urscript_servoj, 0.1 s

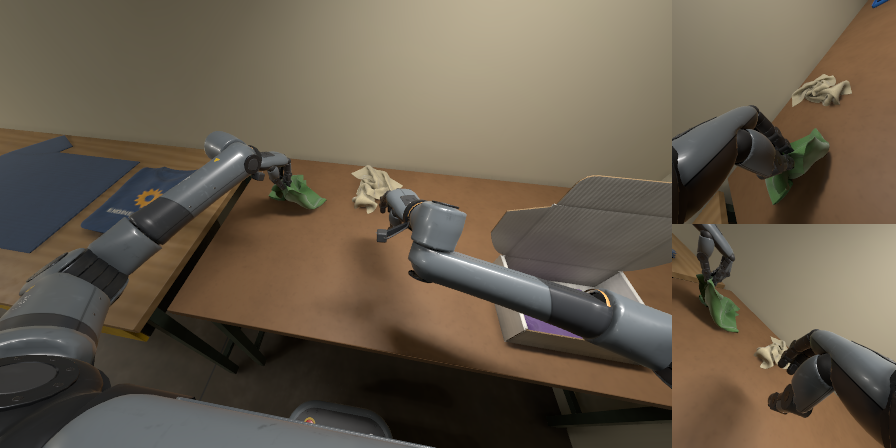R joints 41 56 -63 124 10 -62 72, 564 -59 164, 28 8 -96, 92 25 29, 40, tips 17 18 124, 26 75 125, 6 75 125, -15 75 121. L joints 34 52 -29 91 62 -52 0, 687 257 140, 13 -8 -99, -86 48 -15, 0, tips 16 -38 124, 24 -51 125, 6 -51 125, -13 -47 121. Torso joints 713. Base. Head 9 49. Camera 128 12 625, 65 10 -75, 15 -99 0
servoj([0.7221, 0.9726, -1.0962, 2.1705, 0.1810, -1.0907, 1.2569]) # right
rq_move(148) # right
set_thumb([0.017, 0.018, 0.124]) # right
set_index([0.026, 0.075, 0.125]) # right
set_middle([0.006, 0.075, 0.125]) # right
set_ring([-0.015, 0.075, 0.121]) # right
servoj([0.5964, 0.9100, -0.5132, 1.5948, 1.0833, -0.9142, -0.0074]) # left
rq_move(255) # left
set_thumb([0.016, -0.038, 0.124]) # left
set_index([0.024, -0.051, 0.125]) # left
set_middle([0.006, -0.051, 0.125]) # left
set_ring([-0.013, -0.047, 0.121]) # left
set_torso([0.713])
set_base([0.000, 0.000, 0.0000])
set_head([0.1508, 0.8517])

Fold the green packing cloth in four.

servoj([0.6681, 0.9907, -1.0967, 2.1861, 0.0759, -1.0580, 1.2893]) # right
rq_move(147) # right
set_middle([0.006, 0.076, 0.125]) # right
servoj([0.5687, 0.9481, -0.4543, 1.6847, 1.0775, -0.9005, 0.0376]) # left
set_thumb([0.019, -0.060, 0.116]) # left
set_index([0.023, -0.038, 0.119]) # left
set_middle([0.006, -0.045, 0.121]) # left
set_ring([-0.012, -0.048, 0.121]) # left
set_base([0.000, 0.000, 0.0002])
